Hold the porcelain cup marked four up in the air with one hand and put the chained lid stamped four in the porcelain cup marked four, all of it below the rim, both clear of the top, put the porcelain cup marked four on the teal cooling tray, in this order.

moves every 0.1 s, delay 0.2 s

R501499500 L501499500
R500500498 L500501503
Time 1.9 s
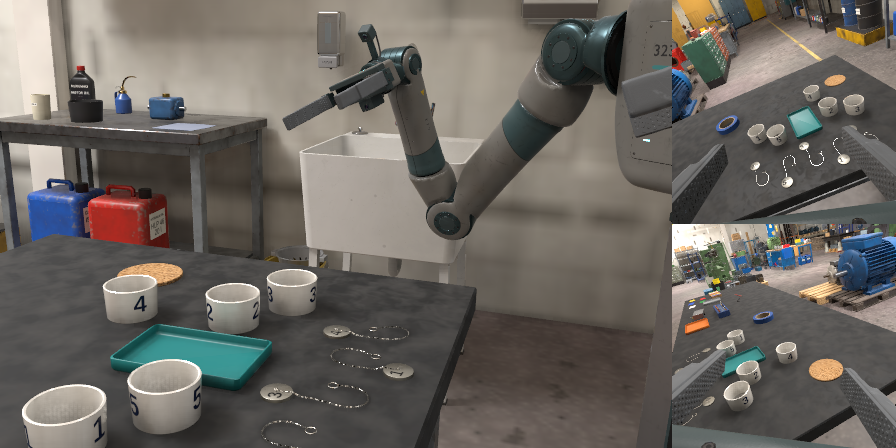C515 R488529532438528426435534568128e564586595 L554512377414537535544521587128e649563356

R497503494501500500496 L497505507500499499491
R492507487503500500500 L491513515500499497500
R485513478505500500495 L485522524501498495481
R478519468507501499500 L478531534501497494500
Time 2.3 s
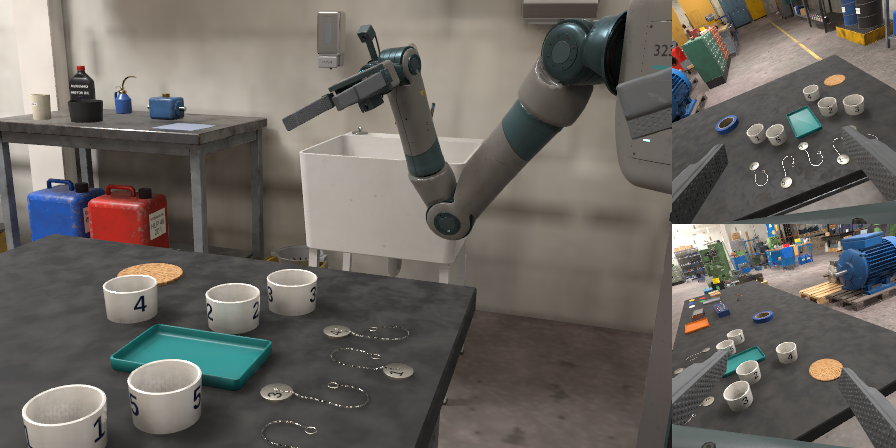C515 R487530530438529427435533568124e564586594 L553513378414538534544521587128e648563357

R472525459509501499496 L473538542501496493472e477519522
R469528454511501499500 L469542546501496492500e472520526
R467529451511501499495 L468543549502496491490e469520529
R467529450511501499500 L468544549502495491500e469519531
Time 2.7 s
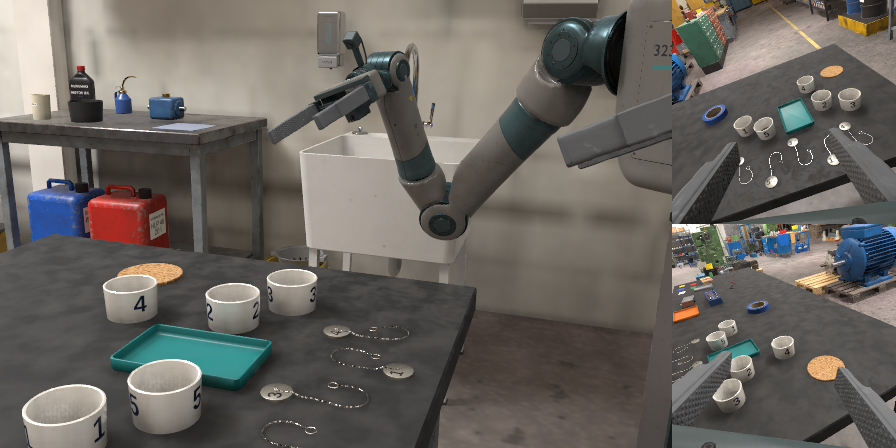C515 R479537518438536430436528571115e557585590 L544525391416544531542517589100e642569363

R467530450511501499495 L469544550501495491491e469519533
R467530450511501500500 L469545550501495491500
R467530449512501500496 L469544550501496491490
R467529449511501500500e472495456 L469545549502496491500
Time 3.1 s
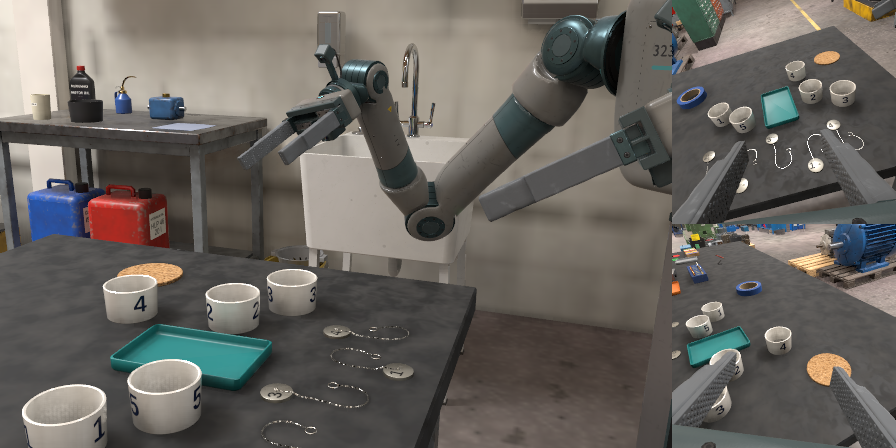C515 R467548502438546436437519575105e547583581 L533540407419553527538511592081e632575374

R466529449511501499495e472494454 L469544549501495491490
R467529449511501499500e475494452 L469544549501495491500
R467529450511501499497e476492452 L469544549501495491493
R469527453511501499500e478491454 L471542547502496491500
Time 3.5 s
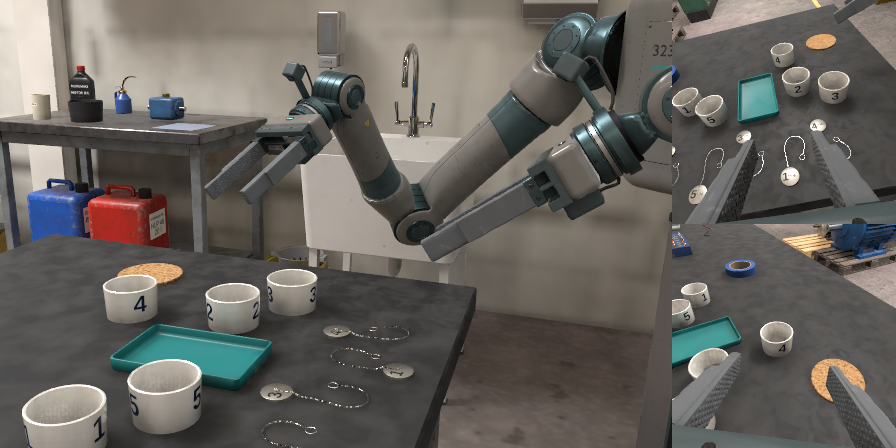C515 R457557488438553442437511577096e540582571 L524553421424560525535506594061e625579383

R472524458510501500500e482491458 L474538543501496492500
R479518466508500500500e486492466 L479530534501497494500
R486512476505500500500 L486521524500498496500
R493506486 L492512514
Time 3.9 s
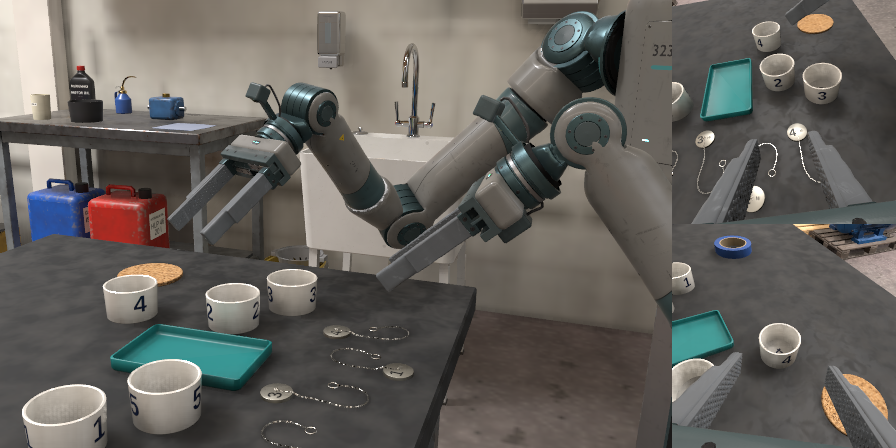C515 R445567472438561450438502579093e531579554 L513568437429567522530501595054e615583399

L497505507500499499497
R500500497 L500501503501500500497
R501499499
L501499500500500500500
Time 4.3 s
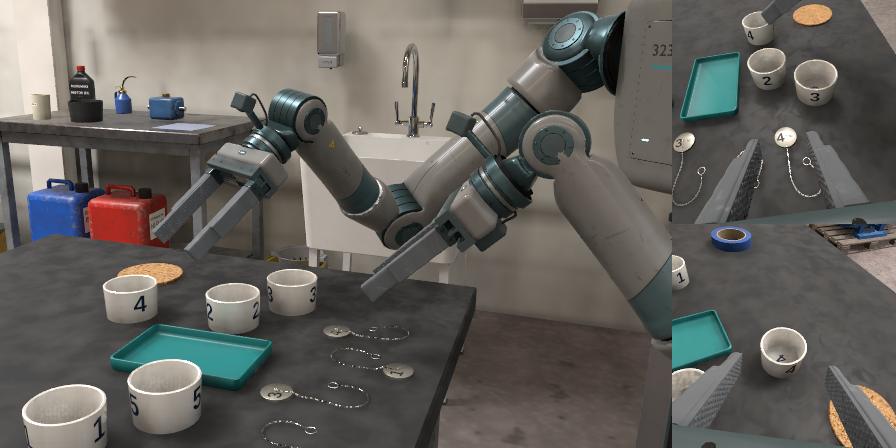C515 R443568468439562452438500579093e530578551 L511571441431569521529500596051e614584402

hold
hold
hold
hold
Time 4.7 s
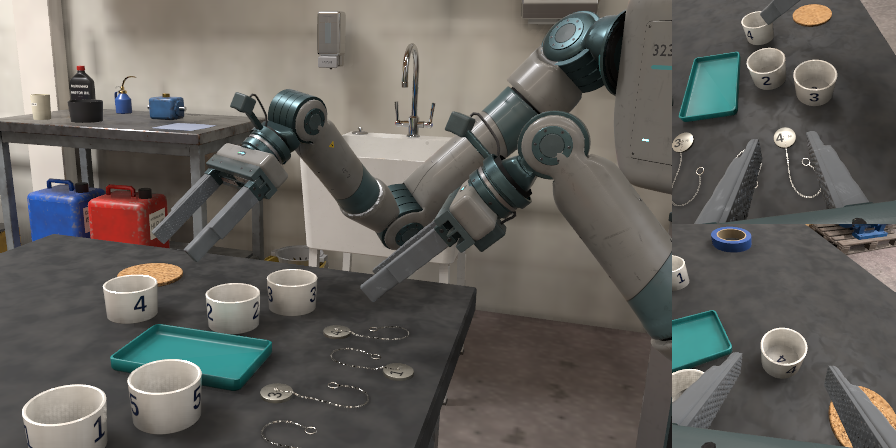C515 R443569468439562451438500579093e530578551 L511571441431569521529500596051e614584403

hold
R502498499 L502498499
R503497499 L503497499
hold
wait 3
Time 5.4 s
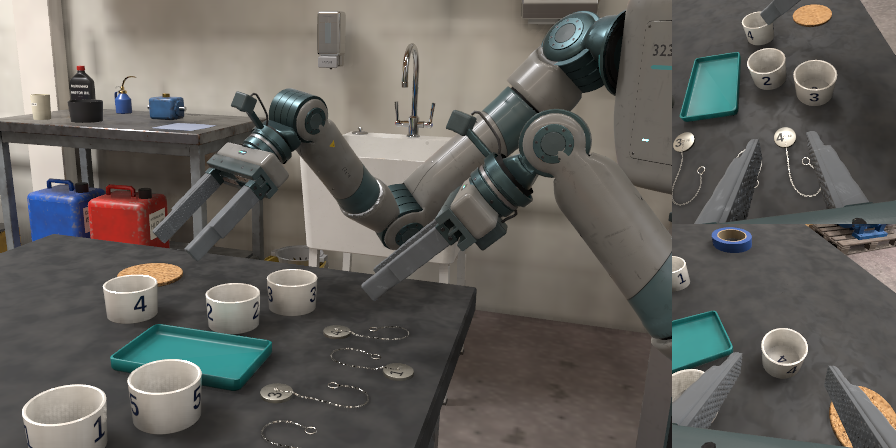C515 R443568468438562451438500579093e530578550 L511571441431569521529500596051e614583402

R498501498501500500497 L498502501
R495505495 L494506502500500500497
R489511490500500500497 L487514504
R484517486500500500497 L480520505
R480521484 L475525507
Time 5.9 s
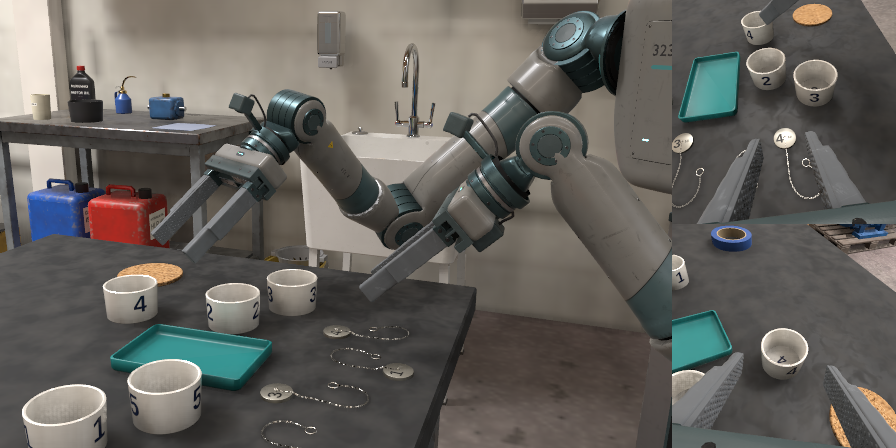C515 R442570467439563452438500579089e530578549 L509573442431569521529500596048e613584403

R479521483 L474527508
R481520484 L478524507501500501500e497505514
R484517486 L485518505501500501497
R487514488 L492513503
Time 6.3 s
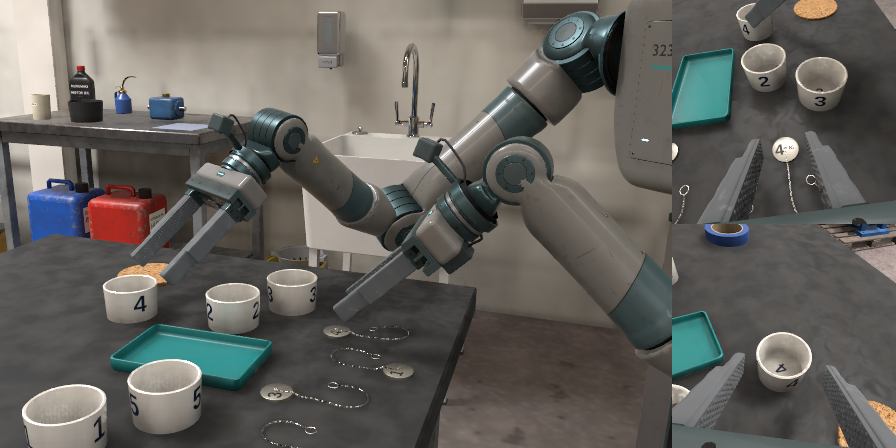C515 R435576462439563452438500579087e529577546 L502580444431569521529500596048e612584406

R489511490 L496510501
R491509491 L498509501
R492507493 L499507500
R495504495 L500504500
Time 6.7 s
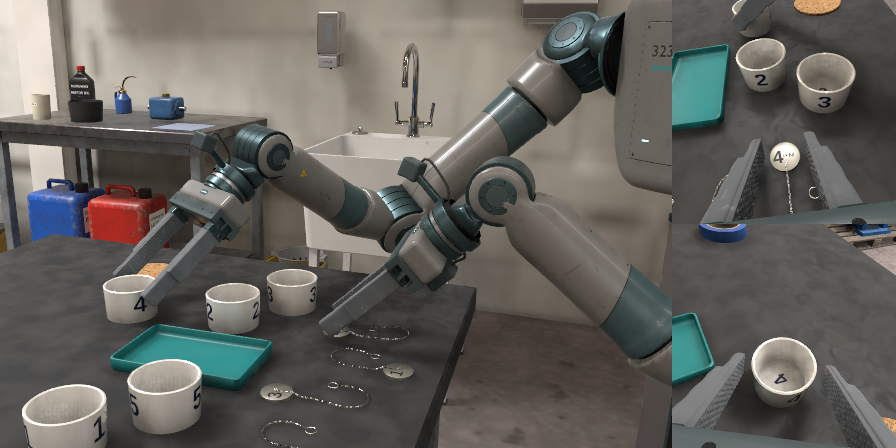C515 R430581458439563452438500579087e528577542 L498585445431569522529499596045e612586409

L501502500
hold
hold
R501499500500500500472 L502500500500500500482
